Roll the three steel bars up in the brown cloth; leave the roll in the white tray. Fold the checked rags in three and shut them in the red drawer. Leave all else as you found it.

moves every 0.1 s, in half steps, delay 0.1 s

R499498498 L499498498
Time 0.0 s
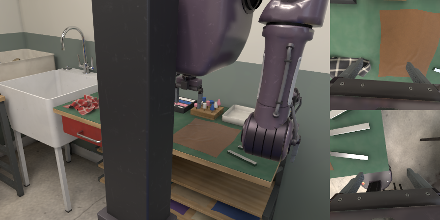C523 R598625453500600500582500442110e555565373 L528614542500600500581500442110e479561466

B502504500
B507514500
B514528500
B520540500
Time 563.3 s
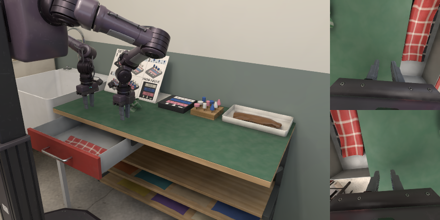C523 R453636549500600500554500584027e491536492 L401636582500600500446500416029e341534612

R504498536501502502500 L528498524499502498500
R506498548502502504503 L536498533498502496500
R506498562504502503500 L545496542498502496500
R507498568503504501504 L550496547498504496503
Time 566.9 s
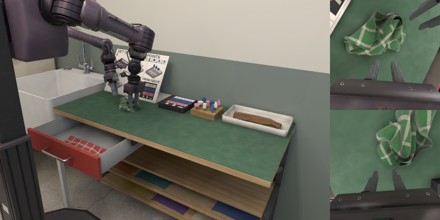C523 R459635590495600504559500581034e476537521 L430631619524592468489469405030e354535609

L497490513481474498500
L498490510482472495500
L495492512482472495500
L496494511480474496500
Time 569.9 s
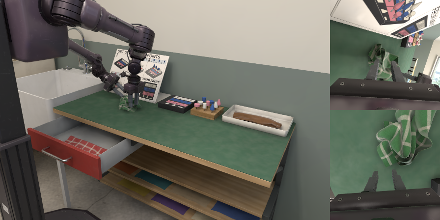C523 R459635590495600504559500581034e476537520 L440635636576556466551417477030e359547600

L505500488e506502495
L506502486e508504494
L508502485e512504492
L508502485
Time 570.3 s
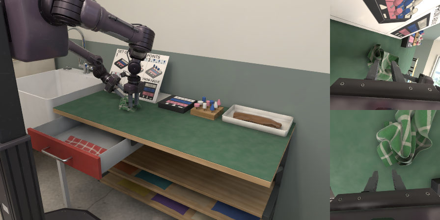C523 R459635590495600504559500581034e476537520 L442636634576556466551417477030e359548600

L508498485
L505496484
L505494482
L503492483
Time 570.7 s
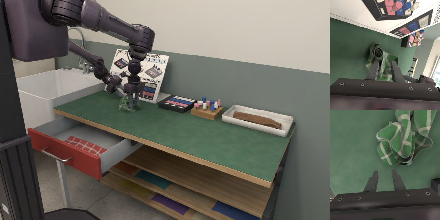C523 R459635590495600504559500581034e476537521 L444637632576556466551417477030e360548599

L501490484
L499490485
L498490487
L497492490
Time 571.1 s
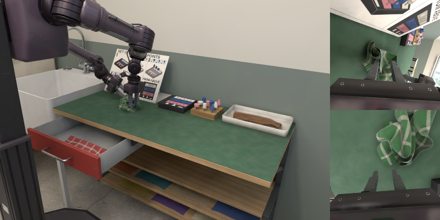C523 R459635590495600504559500581034e476537521 L445635630576556466551417477030e355549601

hold
hold
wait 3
L498494492
hold
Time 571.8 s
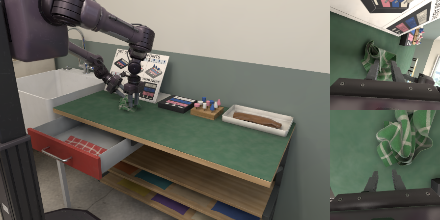C523 R459635590495600504559500581034e476537521 L445635629576556466551417477030e354549601

hold
hold
hold
R499496498502500504500 L496494493
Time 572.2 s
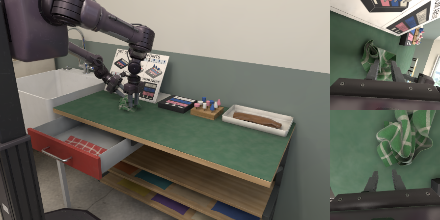C523 R459635590495600504559500581034e476537521 L445635629576556466551417477030e354549601

R498494501505500506500 L496494493499500498500
R498490501507500510500 L499494494498500496500
R497486504509500513500 L499492494497500495500
R496484506512500516500 L499490494497500495500
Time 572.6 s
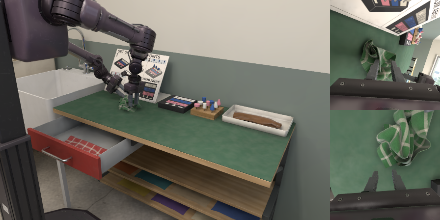C523 R459634591490599507559500581034e478537518 L445635629577555466550416478030e353549601

R498482505515500517500 L499492494497500495500
R496480506513500518500 L499492494499500494500
R496480506513500518500 L498490492498500492500
R494480505513500518500 L499490494496500493500
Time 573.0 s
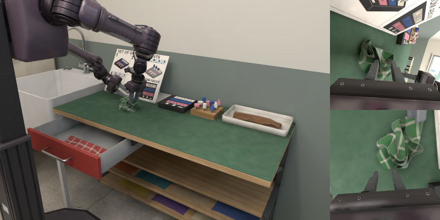C523 R458631593478596516559500581034e482537512 L446634629579551465546414479030e354550601

R494480505514500520503e511498481 L501488493496500493500
R495482507514500520500 L501488493496500493500
R495482507513500518505 L500488491496500493500
R493484504512500516500 L502488490497500495500
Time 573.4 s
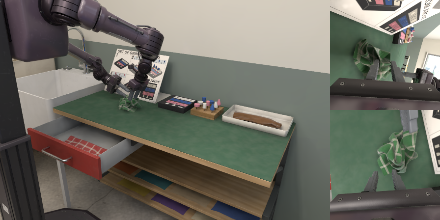C523 R457627595464590526559500581037e485537507 L446632628581545463541411482030e355550600

R494484505512500514500 L501490493497500495500
R496488502507500510500 L499492494
R498490501505500506500 L499492494501500497500
R497494499
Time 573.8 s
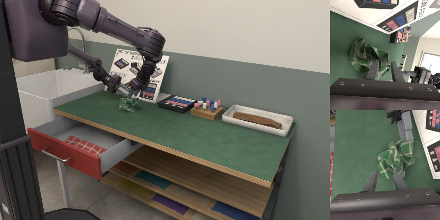C523 R456624596455583533559500581039e486539502 L447631628583541462538409483030e355551599

hold
hold
hold
L497496495500500500493
hold
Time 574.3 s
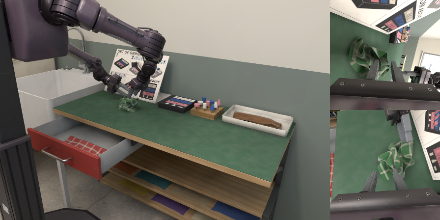C523 R456623596454582534559500581039e486539502 L447630628583541463537409483030e355551599

L497496495
hold
L496496496
hold
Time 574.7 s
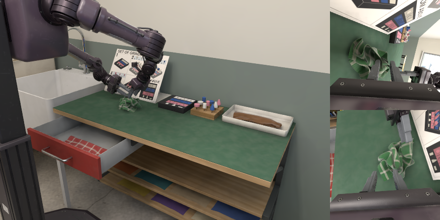C523 R456623596454582534559500581039e486539502 L447631627583541463537409483023e355551599

L496498496500498500496
hold
L495500494500500500495
L497500495
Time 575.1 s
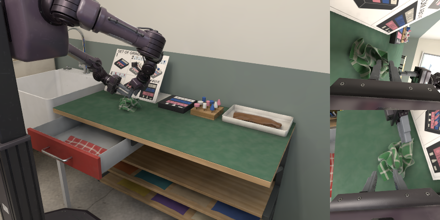C523 R456623596454582534559500581039e486539502 L447631628584541463537409483019e355551599

L497500495500500500496
L496500496
L496500496500500500497
L497500495
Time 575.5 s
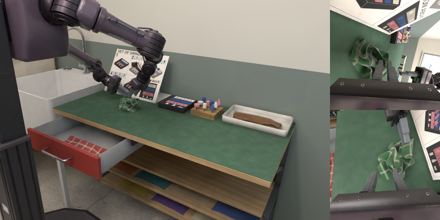C523 R456623596454582534559500581039e486539502 L447632628583541463537409483010e357551599

L497500495500500500495
L496500496
L496500496
hold
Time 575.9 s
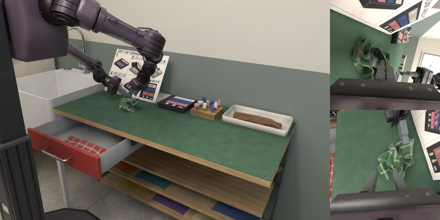C523 R456623596454582534559500581039e486539502 L447633628583541463537409484002e359551597

L496498496
hold
hold
hold
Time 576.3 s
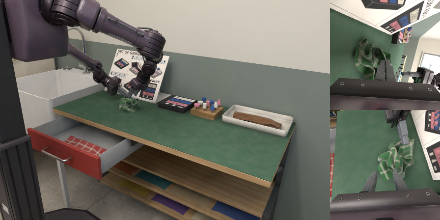C523 R456623596454582534559500581039e486539502 L447634628583541463537409484002e360551597

hold
hold
L495494494
hold
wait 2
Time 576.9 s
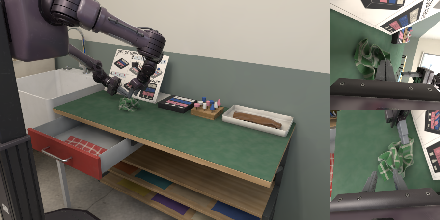C523 R456623596454582534559500581039e486539502 L447634628583541463537409483002e359551597

L496494496501500502500
L496494496503500505500
L494494496505498511500
L490492494507500514500
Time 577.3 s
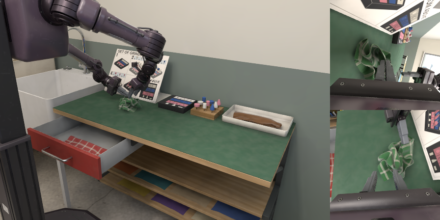C523 R456623596454582534559500581039e486539502 L447633628582544464540410482002e356551599

L488490495507502519500
L491488495508500521500
L492490497509500518500
L491492495508500516500
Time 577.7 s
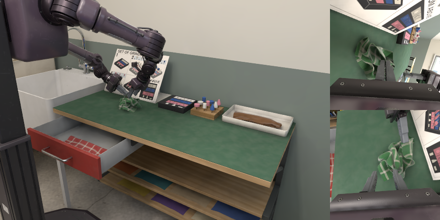C523 R456623596454582534559500581039e486539502 L445632628576555466551417478002e350549602

L494492496506500513500
L494494496504500507500
L496496497502500504500
L498498496
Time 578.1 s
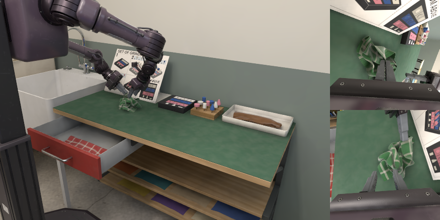C523 R456623596454582534559500581039e486539502 L444631628570564469558423474002e346548604

hold
hold
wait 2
L500498496
L501500497
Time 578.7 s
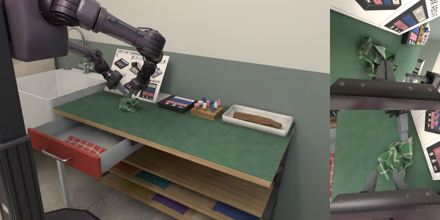C523 R456623596454582534559500581039e486539502 L444631628570564469559423474002e346548604

hold
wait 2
L496496497500500500512
hold
L498498496
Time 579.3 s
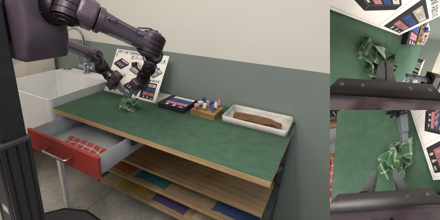C523 R456623596454582534559500581039e486539502 L444631628570564469559423474002e347548604

hold
hold
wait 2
L500498496
hold
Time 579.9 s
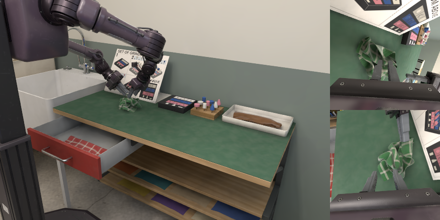C523 R456623596454582534559500581039e486539502 L445632628570564469559423474014e347548604

L502496495
L504496494
L504498494
L504500494
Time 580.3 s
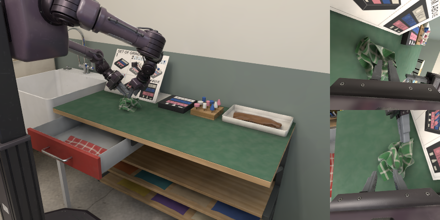C523 R456623596454582534559500581039e486539502 L446632628570564469559423474014e348548603

L504502494
L502504495
L500502496
L500500496
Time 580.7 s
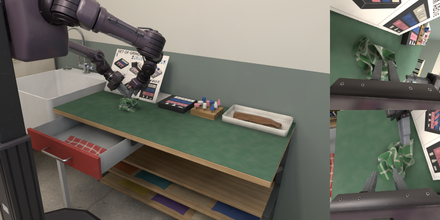C523 R456623596454582534559500581039e486539502 L447633627570564469559423474014e350548603

hold
hold
hold
L496500497
hold
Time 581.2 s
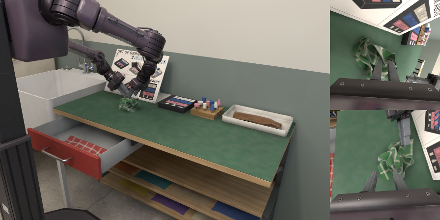C523 R456623596454582534559500581039e486539502 L447633627570564469559423474014e350548603

L499500498
L502500499500500500496
L502500499
hold
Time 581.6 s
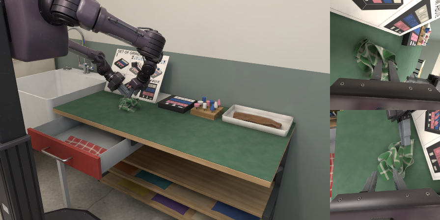C523 R456623596454582534559500581039e486539502 L447634628570564469559423474014e352548602

L498498496
L498496496500500500497
hold
L497498495
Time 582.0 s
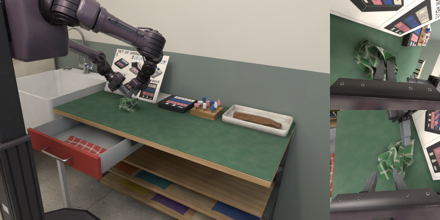C523 R456623596454582534559500581039e486539502 L448634628570564469559423474005e354548602

hold
hold
L496496496500500500495
hold
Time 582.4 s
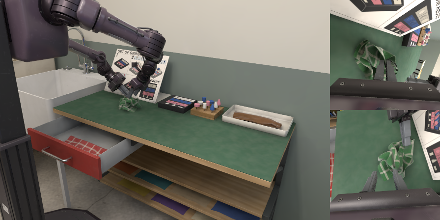C523 R456623596454582534559500581039e486539502 L448634628570564469559423474005e354548602

hold
hold
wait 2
R500498496502500504500 L497490495503504501500
R503496492503500505500 L494482492505508502500
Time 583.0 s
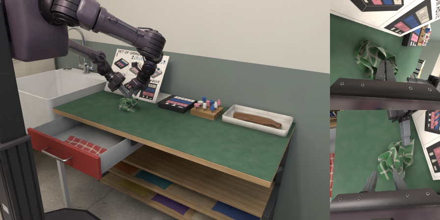C523 R456623596453581534559500581039e486539502 L448634628569565468559424473002e354547602

R505494487505500506500 L490470489508514503500
R505492482509500509500 L487458487511520504500
R508490476511500513500 L486448485514524502500
R510488475510500515500 L486446485515526504500
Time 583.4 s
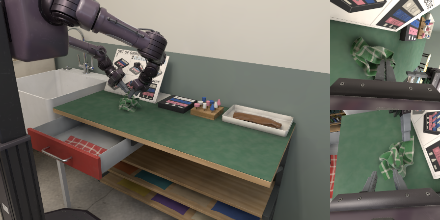C523 R458622593449577538559500581039e488540498 L446627627564568465556427461002e350545605

R510490475510500515500 L486444485516528505500
R510490475512500514500 L486442485516530505500
R506490477511500513500 L485444483516530505500
R504490480509500513500 L487444482515530504500
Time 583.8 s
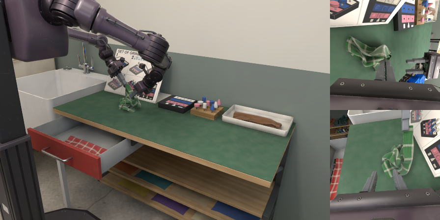C523 R460620588441568544559500581039e489541490 L443615624554575461548435441002e347537610

R501490484509500513500 L487444482517528503500
R497492486510500511500 L488446481518528505500
R496492487509500509500 L488446479516528505500
R494492487507500510500 L489446478515530504500
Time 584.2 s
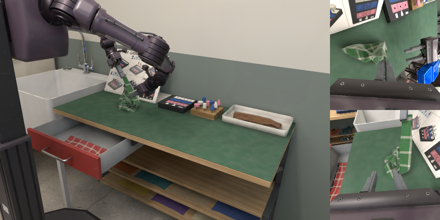C523 R460618585434558548559500581039e490542484 L441601620541582461533446422002e346527614

R495490489507500510500 L489446478515530504500
R495492489508500512500 L489446478516528505500e521454505
R493492490508500512500 L489446478516528505500e521440505
R493490490507500510500 L489446478517528503500e519434506
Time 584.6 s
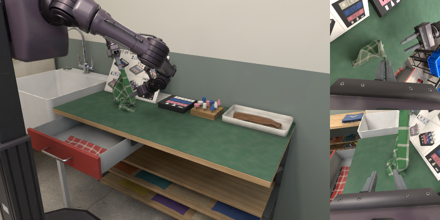C523 R460617583430550551559500581039e489543482 L439591616531588463519456412002e348520615

R492490488507500510500 L489446478517528503500e517430503
R493492490507500510500 L488448479516528505500e521428498
R491494491507500510500 L488450479516528505500e524430490
R493492495506500508503 L487450478515530504500e519432488
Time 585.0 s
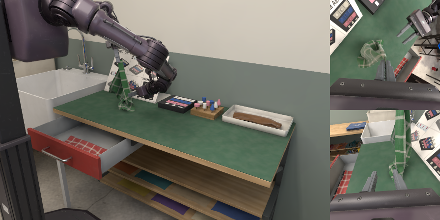C523 R459615581427542553559500581039e489545480 L437580612521593469500468405002e350505616

R491494495506500508500 L484452477516530505500e518440487
R491492495506500508500 L484452477518528505500e519442484
R488494495506500508500 L486454476516528505500e519440480
R490494498506500508500 L486454476515528504500e516434474
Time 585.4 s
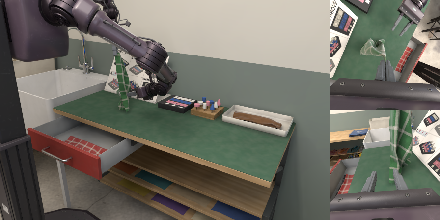C523 R457614580424534555559500581042e488546478 L434568606511597479477482404002e353487612

R490494498505500506500 L486454476515528504500e514434471
R489494496505500506500 L484454477518528505500e514438469
R489494496506500508500 L484454477518528505500e514448471
R489494496506500508500 L486454476515528504500e513456471
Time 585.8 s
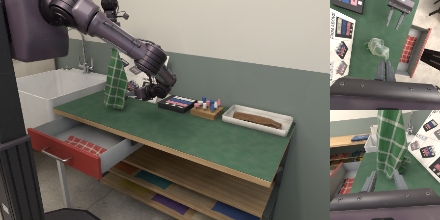C523 R456613579422527557559500581042e487548478 L432558601504599490457493410002e355473606

R490494498505500506503 L487458478513526505500e511454468
R490496498504500504500 L488464481513522503500e510454466
R493496499504500503500 L491474487510516502500e506468475
R495496498502500504500 L492484493505510502500e506484486
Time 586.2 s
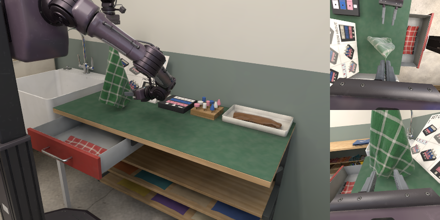C523 R454613579421522557559500581046e486549478 L430551597501600498444499417002e355465600

L495492498
L496496500500502500500
hold
hold
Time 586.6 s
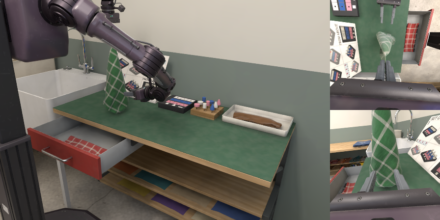C523 R454613579421520557559500581045e486549478 L430550597500600500441500419002e355462598

hold
hold
hold
hold
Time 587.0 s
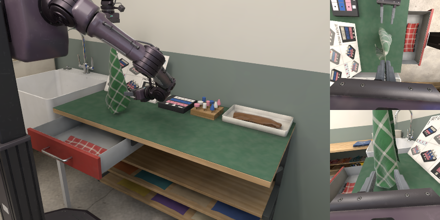C523 R454612579421520557559500581045e486549478 L430549597500600500441500419002e355462598

R496498500 L496500502
L495502503
R496498500
hold
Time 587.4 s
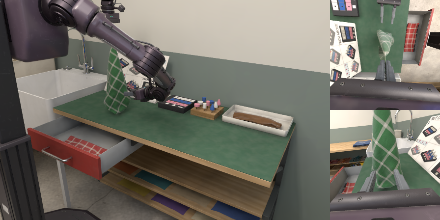C523 R454613579421520557559500581045e486549478 L429550597500600500441500419002e355463599

L497498499
hold
hold
hold
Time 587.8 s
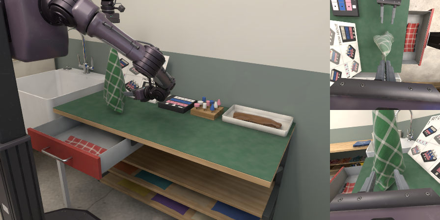C523 R454613579421520557559500581045e486549478 L430550597500600500441500419002e355463599

hold
hold
hold
hold
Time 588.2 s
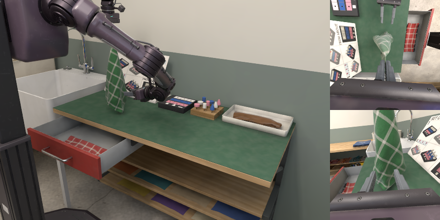C523 R454613579421520557559500581045e486549478 L430550597500600500441500419002e355463599

hold
hold
hold
hold
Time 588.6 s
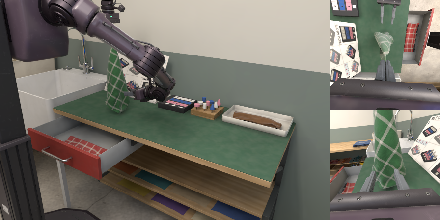C523 R454613579421520557559500581045e486549478 L430550597500600500441500419002e355463599

hold
hold
hold
hold
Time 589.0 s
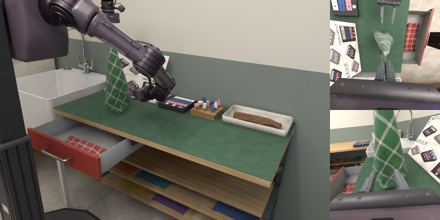C523 R454613579421520557559500581045e486549478 L430550597500600500441500419002e355463599

hold
hold
hold
hold
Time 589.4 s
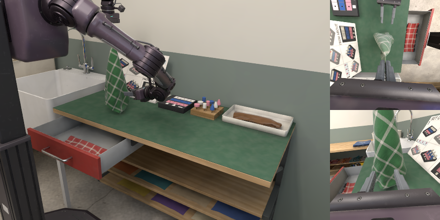C523 R454613579421520557559500581045e486549478 L430550597500600500441500419002e355463599

hold
hold
hold
hold
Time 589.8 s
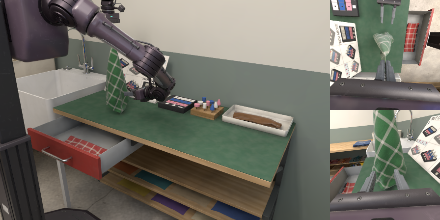C523 R454613579421520557559500581045e486549478 L430550597500600500441500419002e355463599

hold
hold
hold
hold
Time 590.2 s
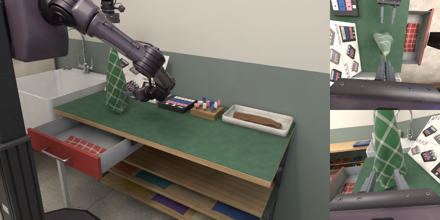C523 R454613579421520557559500581045e486549478 L430550597500600500441500419002e355463599

hold
hold
hold
hold
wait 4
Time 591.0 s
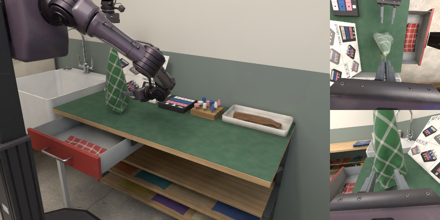C523 R454613579421520557559500581045e486549478 L430550597500600500441500419002e355463599

hold
hold
L495494498500504500500
L495490498500510500500
L496484497500518500500
